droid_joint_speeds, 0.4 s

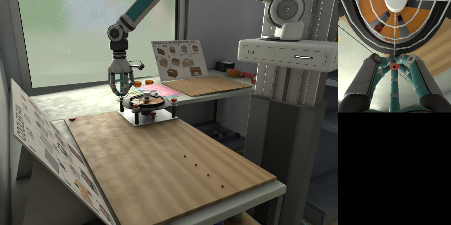R joints 56 56 78 0 45 -33, 416 -521 931, 0 0 -100, 92 -39 0, 18, tips 0 -17 146, 17 -6 146, 10 14 146, -10 14 147, -17 -6 146. Torso joints 809. Base. Camera 1072 445 1243, -66 -67 -33, -71 70 1

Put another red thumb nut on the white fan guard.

[0.00, 0.01, 0.00, 0.00, -0.02, 0.00, 0.98, 0.000, 0.000, 0.000, 0.000, 0.000, 0.000, -0.001, -0.002, -0.004, 0.000, 0.000, 0.000, 0.000, 0.000, 0.000, 0.000, 0.000, 0.000, 0.000]
